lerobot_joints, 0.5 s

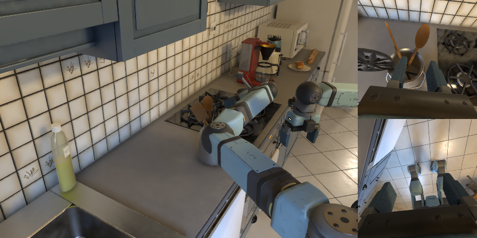R joints 95 10 -84 96 -84 96 -93, 508 54 1171, 0 0 -100, 0 -100 0, 94. L joints 88 14 -85 66 26 -100 -95, 824 178 1176, 57 65 -50, 70 -70 -11, 40. Torso joints 344. Camera -245 655 1717, 86 -20 -47, -23 -97 1
{"right_j1.pos": 94.9, "right_j2.pos": 10.4, "right_j3.pos": -83.9, "right_j4.pos": 96.5, "right_j5.pos": -84.4, "right_j6.pos": 96.4, "right_j7.pos": -93.4, "right_grip.pos": 100, "left_j1.pos": 87.5, "left_j2.pos": 14.0, "left_j3.pos": -85.1, "left_j4.pos": 65.8, "left_j5.pos": 26.1, "left_j6.pos": -100.4, "left_j7.pos": -94.9, "left_grip.pos": 43, "t1.pos": 343.9}

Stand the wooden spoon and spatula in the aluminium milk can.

{"right_j1.pos": 94.9, "right_j2.pos": 10.5, "right_j3.pos": -83.9, "right_j4.pos": 96.5, "right_j5.pos": -84.3, "right_j6.pos": 96.4, "right_j7.pos": -93.4, "right_grip.pos": 100, "left_j1.pos": 88.8, "left_j2.pos": 13.4, "left_j3.pos": -84.3, "left_j4.pos": 67.2, "left_j5.pos": 26.7, "left_j6.pos": -103.1, "left_j7.pos": -95.3, "left_grip.pos": 43, "t1.pos": 343.8}
